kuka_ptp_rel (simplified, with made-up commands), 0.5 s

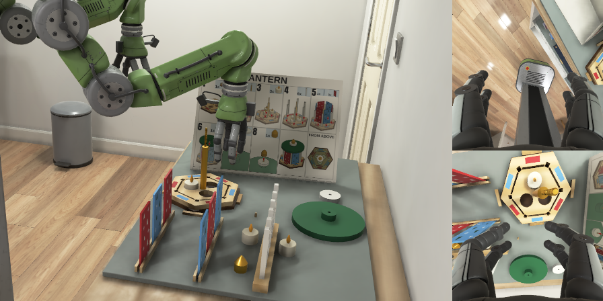R joints 7 -7 28 91 122 146 68, 446 -242 157, 0 1 -100, 70 71 0, 57, tips 18 -37 147, 18 36 146, -18 37 146, -18 -37 146. L joints -6 -54 78 86 125 142 -128, 346 171 221, 0 0 -100, 20 -98 0, 126, tips 18 74 147, 18 -74 147, -18 -74 147, -18 74 147. Torso joints 835. Base. Camera -198 -1298 657, 48 80 -37, 87 -49 7

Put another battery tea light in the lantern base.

R: PTP_REL {A1 17.85, A2 3.56, A3 -3.54, A4 -6.62, A5 9.30, A6 -12.74, A7 -23.31}
R: GRIP(57.4)
L: PTP_REL {A1 0.03, A2 -0.05, A3 -0.01, A4 0.06, A5 0.02, A6 -0.01, A7 -0.01}
